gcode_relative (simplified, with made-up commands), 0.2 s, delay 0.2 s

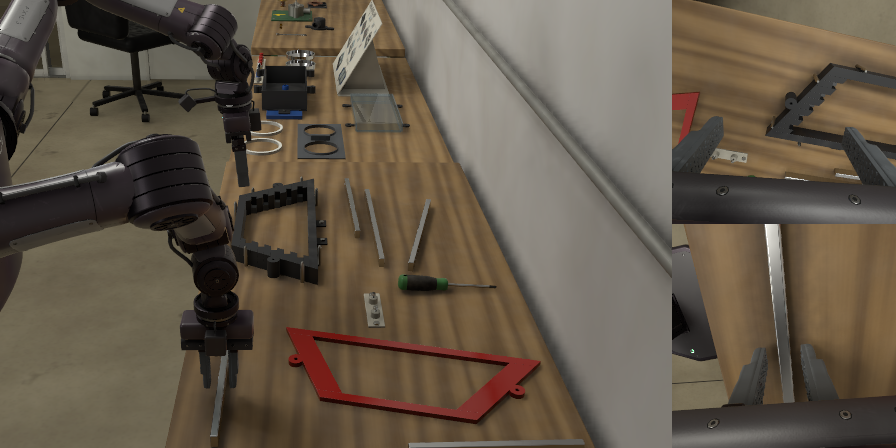R 418 27 36, 0 0 -100, 99 -11 0, 30. L 480 396 251, 8 -2 -100, 1 100 -2, 110. Base. Camera 422 -1025 845, 15 88 -45, 99 -16 2

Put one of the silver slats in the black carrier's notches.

T1 G91 G1 X0.4 Y0.1 Z-5.7
